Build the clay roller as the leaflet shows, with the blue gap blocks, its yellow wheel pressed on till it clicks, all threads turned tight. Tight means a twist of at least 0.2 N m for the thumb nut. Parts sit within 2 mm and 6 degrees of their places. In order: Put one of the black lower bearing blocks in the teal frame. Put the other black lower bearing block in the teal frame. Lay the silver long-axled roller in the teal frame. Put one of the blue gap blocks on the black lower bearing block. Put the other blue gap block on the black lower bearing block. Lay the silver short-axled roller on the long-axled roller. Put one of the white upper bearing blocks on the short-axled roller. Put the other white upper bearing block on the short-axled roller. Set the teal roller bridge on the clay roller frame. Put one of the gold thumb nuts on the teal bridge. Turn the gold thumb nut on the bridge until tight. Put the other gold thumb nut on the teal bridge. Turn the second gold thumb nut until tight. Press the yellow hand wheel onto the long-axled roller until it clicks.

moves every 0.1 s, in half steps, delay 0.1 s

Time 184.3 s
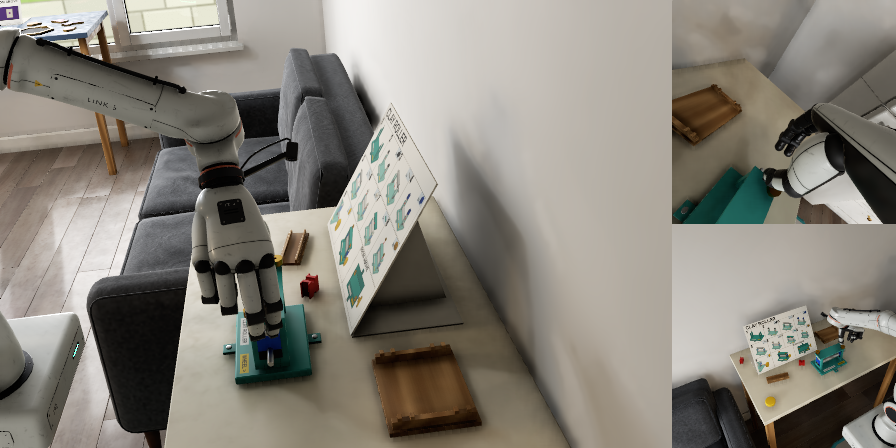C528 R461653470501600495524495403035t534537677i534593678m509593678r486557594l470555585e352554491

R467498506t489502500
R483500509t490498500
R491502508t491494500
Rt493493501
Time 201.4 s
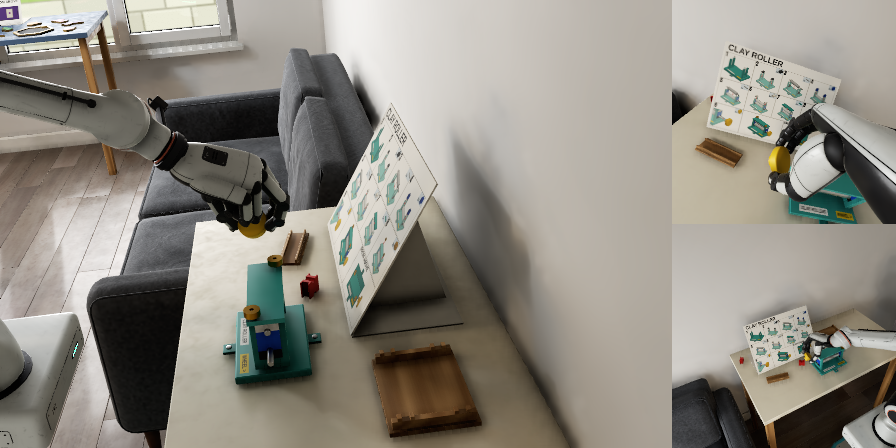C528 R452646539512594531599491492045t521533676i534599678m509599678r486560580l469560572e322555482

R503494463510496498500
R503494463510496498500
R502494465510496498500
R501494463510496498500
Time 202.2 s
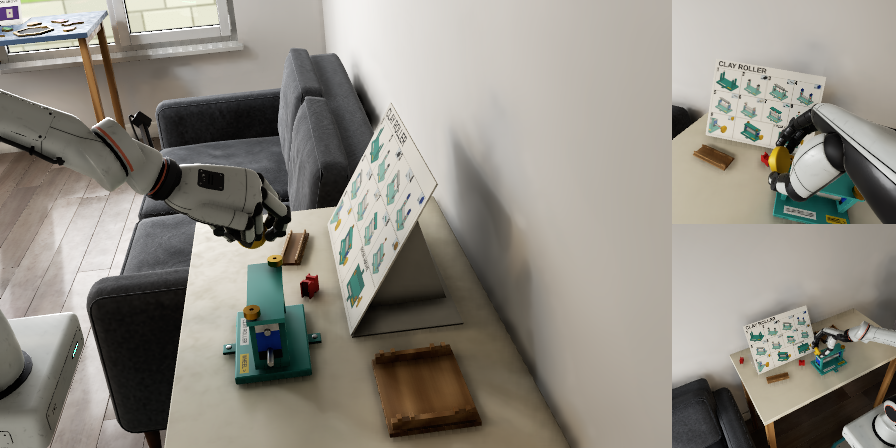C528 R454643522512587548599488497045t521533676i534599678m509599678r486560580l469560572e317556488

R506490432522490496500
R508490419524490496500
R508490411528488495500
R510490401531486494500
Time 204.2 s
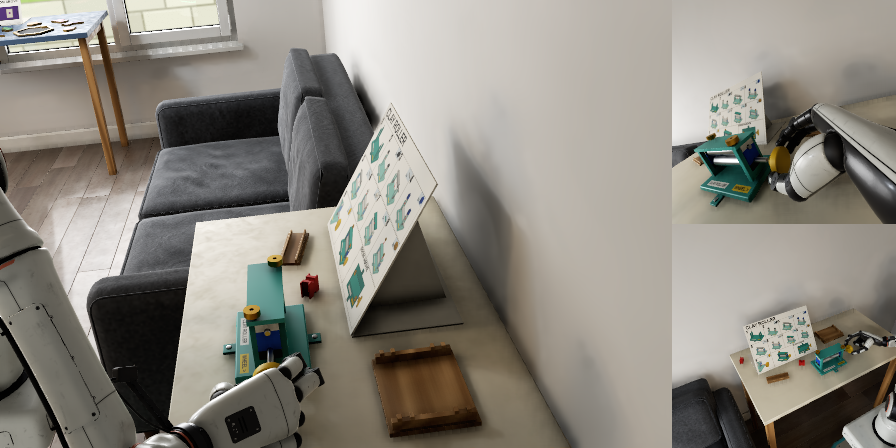C528 R463674460503547588596474510045t521533676i534599678m509599678r486560580l469560572e383578445

R498498502
hold
R498498502
hold
Rt503524494i498488497m499490497r500501499
R499498504
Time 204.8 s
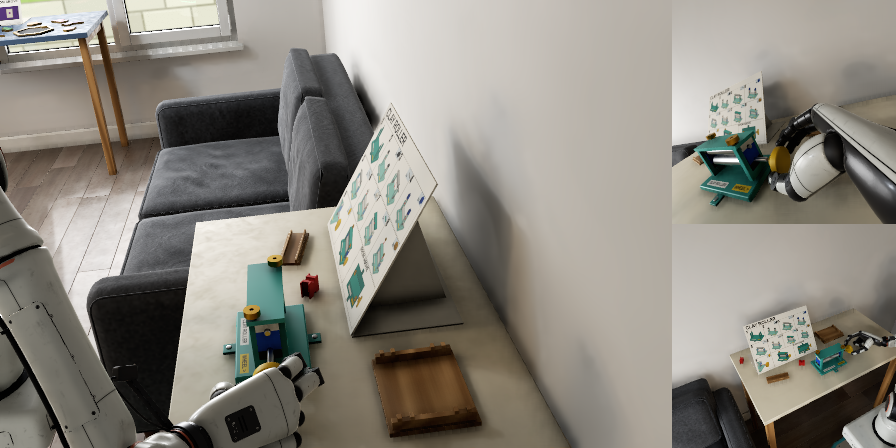C528 R463674460503547588596474510045t521533676i534599678m509599678r486560580l469560572e383578445

hold
hold
hold
R498498502500498500500t504531491i498484496m500486496
R497498507t504533490m500485495
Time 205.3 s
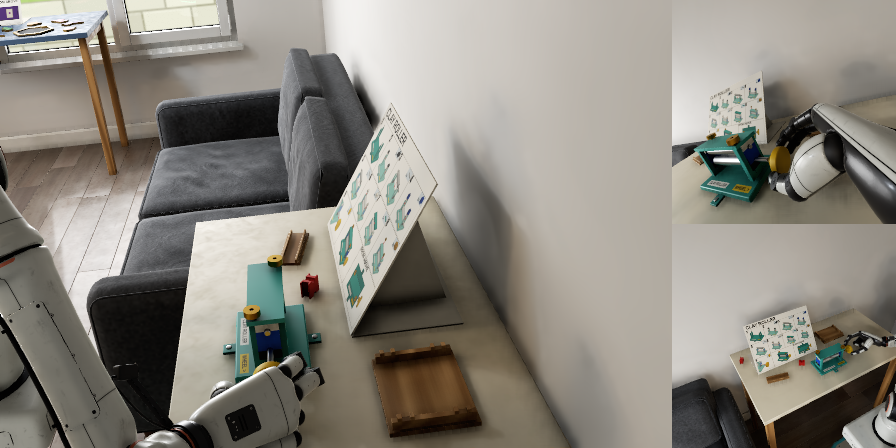C528 R463674461503547588596474510045t521533676i534599678m508599678r486561579l469560572e383578445

R498498511502496500500i498483495
R500496512t503533490
R500498512500498500500
R498498511
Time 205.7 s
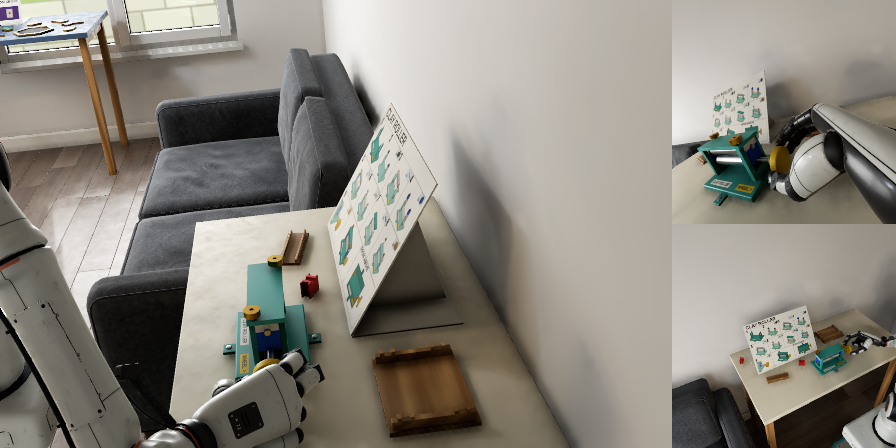C528 R463673462501547588596474512044t522534676i534599678m509599678r486561579l469560572e384578446

R496498511
R496498513
R496498513
R498498511
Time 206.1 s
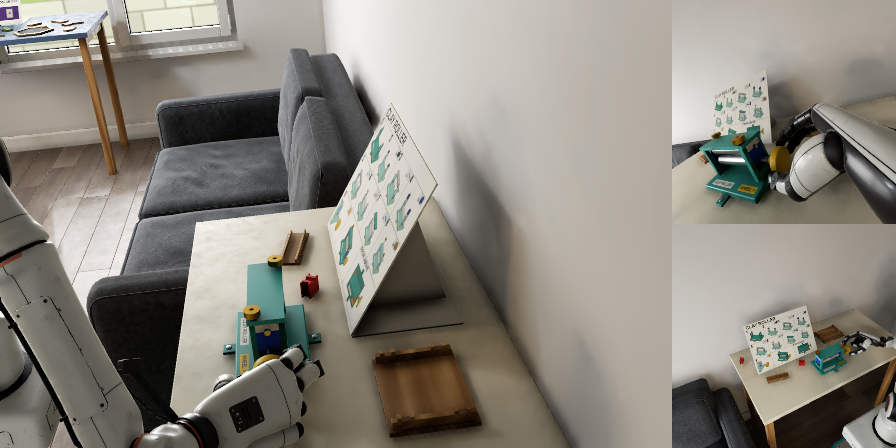C528 R463673465501547588596474513044t522534676i534599677m509599678r486561579l469560572e384577447

R498498511
R498498513
R496498513
R496498513
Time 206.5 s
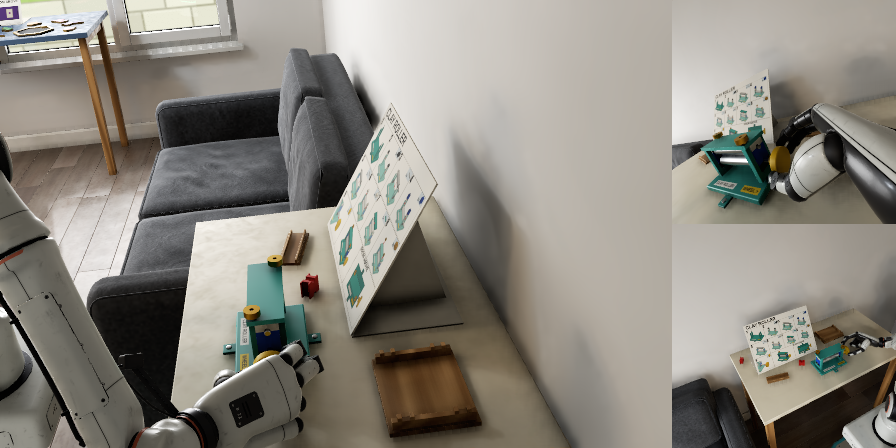C528 R463673467501547588596474513044t522534676i534599677m509599678r486561579l469560572e383577448

R497500515
hold
R498498500
hold
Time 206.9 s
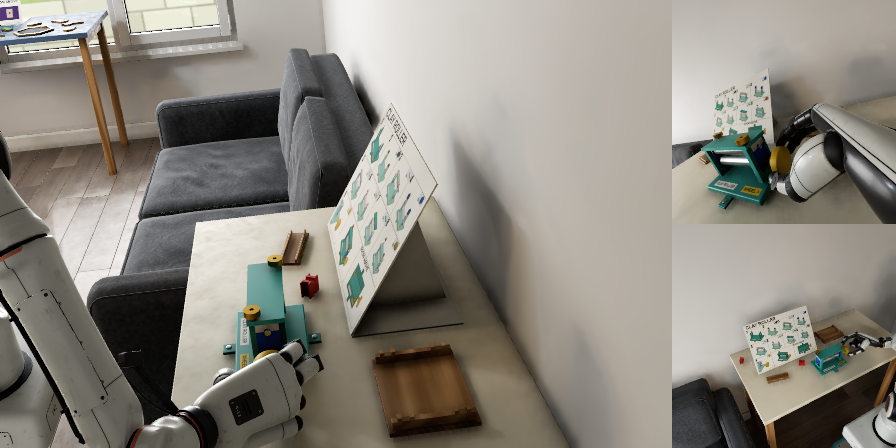C528 R463673467501547588596474512044t521533676i534599677m509599677r486561579l469560572e383576448

hold
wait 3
R498500500
R498500498
hold
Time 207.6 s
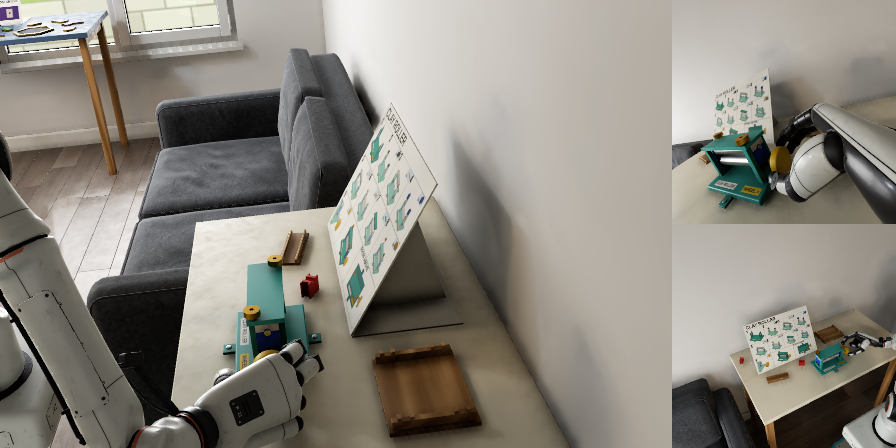C528 R463673467501547588596474513044t521533676i534599677m509599677r486561579l469560572e383576448

R500500498
hold
R498498498
hold
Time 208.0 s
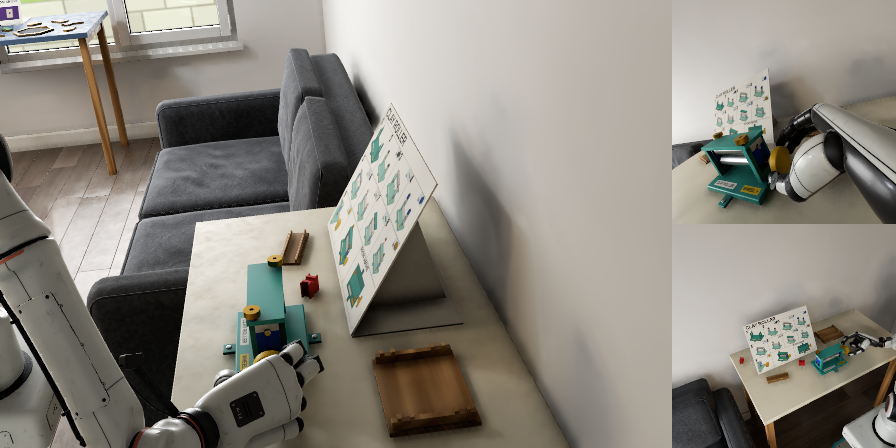C528 R463673467501547588596474513044t522533676i535599677m509599677r486561579l469560572e384577448

hold
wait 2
R500498498
hold
hold
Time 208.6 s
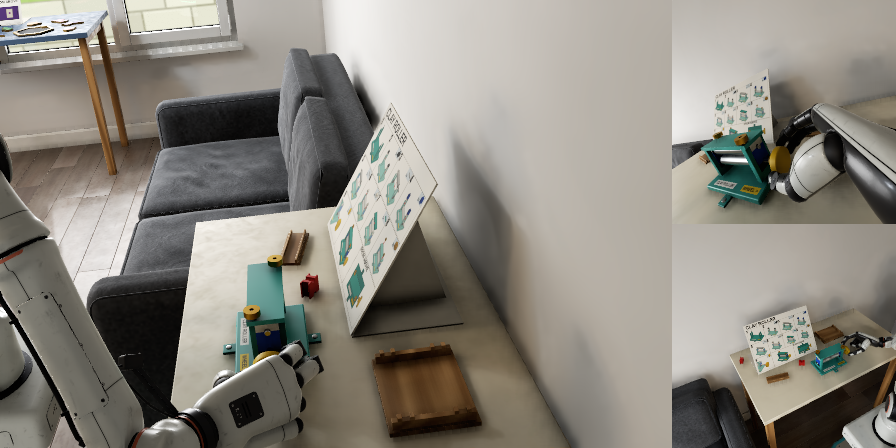C528 R463673466501547588596474513044t522533676i535599677m509599677r486561579l469560572e383577448

hold
R500500502
R501500504
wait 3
Rt501517496i498492498m500493498
Rt499500500i500499500m500499500
Rt500499500i500501500m500501500
Rt500499500i500501500m500502500
Rt500499500i500502500m500502500
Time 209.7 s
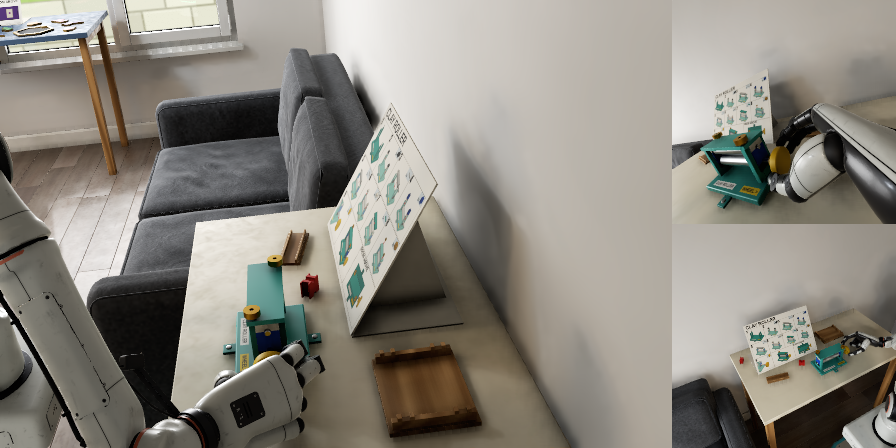C528 R463673466501547588596474513048t522531676i535600677m509600678r486561579l469560572e384577448

Rt500498500i500503500m500502500
Rt500491500i500510500m500508500r500498505l501497503
Rt500490500i499511500m500510500l500498504
Rt500493500i499507500r500498510l501497508
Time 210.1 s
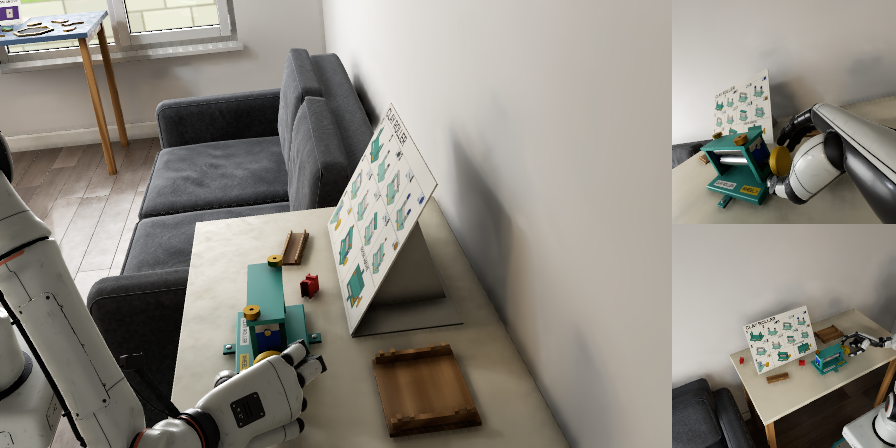C528 R463673467501547588596474513061t522525676i535608678m509607678r486559582l469558574e384577448

Rr500498507l500499505
Rr499500505
Rr500500503l501500502
Rr500500503l501500502
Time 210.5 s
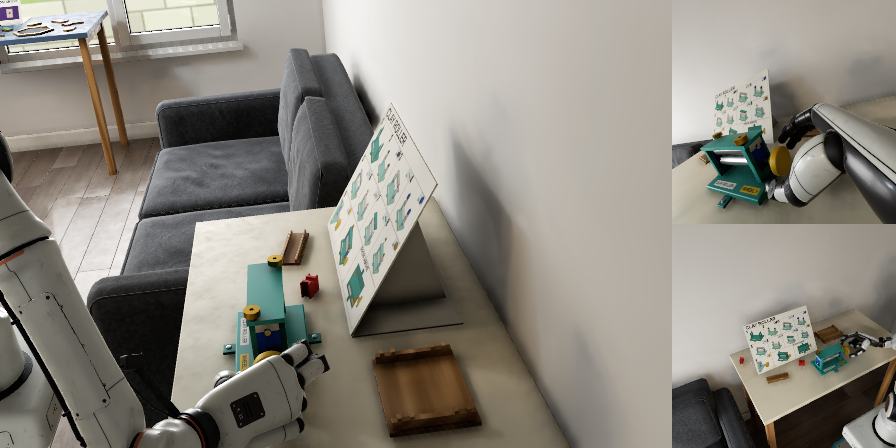C528 R463673467501547588596474513070t522520676i534612678m509612678r486558590l469556580e384577448

Rl501500502
Rr500499502l500500502
Rl500500502
R500494490r500500501
R501488471l501499501
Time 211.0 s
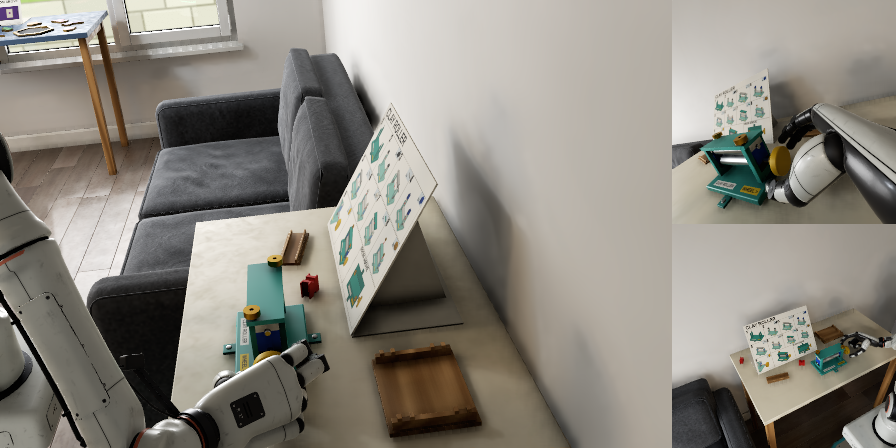C528 R463673466501547588596474513070t522520676i534612678m509612678r486557594l469556584e384577448

R504478453
R504466442
R505456440
R506448444
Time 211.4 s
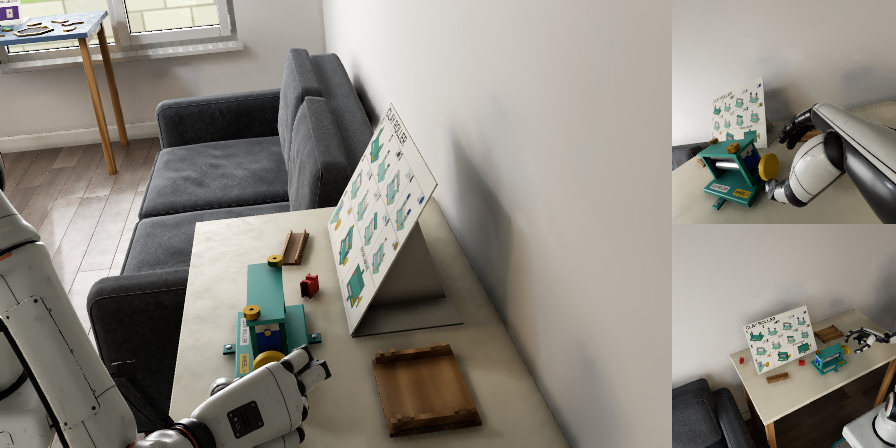C528 R464668455501547588596474513070t522520676i534612678m509612678r486557594l470555585e382578445

R504452455
R503466469
R501480482
R499490492
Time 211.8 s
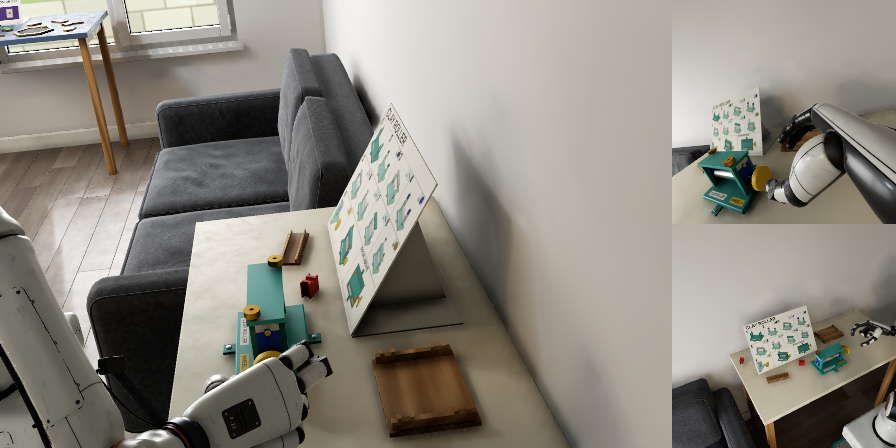C528 R465659446501547588596474513070t522520676i534612678m509612678r486557594l470555585e380578443

hold
hold
hold
hold
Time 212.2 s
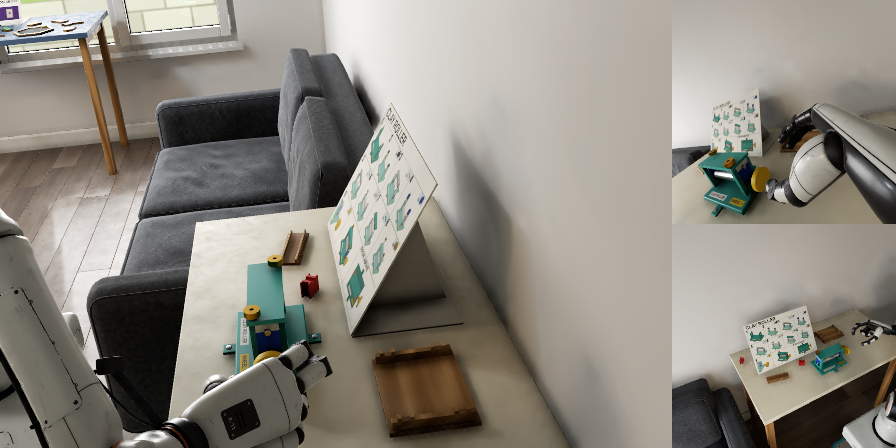C528 R465659445501547588596474513070t522520676i534612678m509612678r486557594l470555585e380578443

hold
R498498502
hold
hold
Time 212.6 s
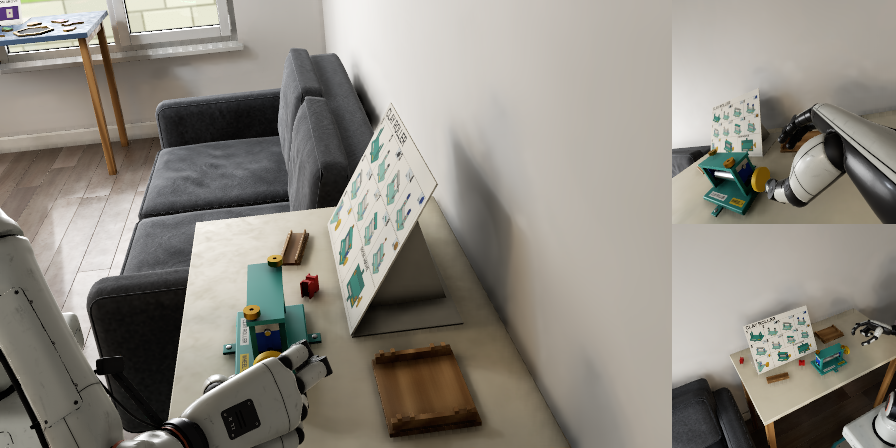C528 R465659445501547588596474513070t522520676i534612678m509612678r486557594l470555585e380578443

hold
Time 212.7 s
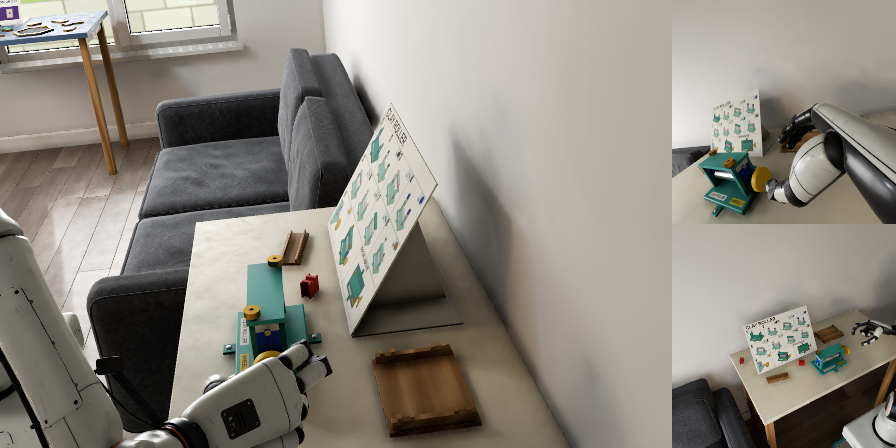C528 R465659446501547588596474513070t522520676i534612678m509612678r486557594l470555585e380578443

R498498502
done
